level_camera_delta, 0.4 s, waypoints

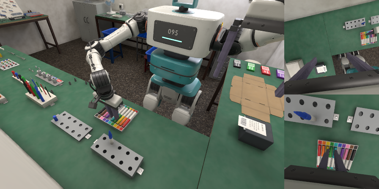R -127 551 470, 8 99 14, -86 0 52, 21. L 270 190 287, 0 100 0, -82 0 57, 128. Base. Camera 604, 2 65 76, 100 -3 0

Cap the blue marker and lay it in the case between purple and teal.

R452479503471500517508 L500500500 B500500500
